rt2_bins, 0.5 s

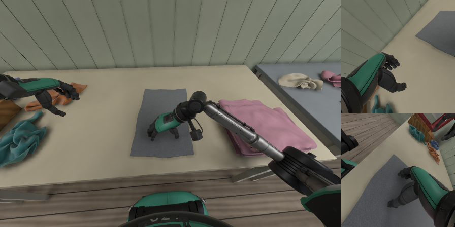R 378 -9 21, 0 0 -100, 2 100 0, 90, tips 15 -3 125, 21 101 125, 4 103 125, -13 104 122, -28 103 103. L 459 329 164, 9 -2 -100, -96 25 -9, 57, tips 15 -11 125, 21 -82 125, 4 -82 125, -13 -84 121, -27 -84 109. Base. Head -5 42. Camera 148 -7 463, 63 -6 -77, -9 -100 1

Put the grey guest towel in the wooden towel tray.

0 131 118 150 127 129 79 117 128 135 127 129 117 128 128 113 128 128 112 128 129 117 132 128 71 108 125 134 129 124 128 127 128 128 130 128 128 129 128 128 129 128 128 128 128 128 128 128 128 128
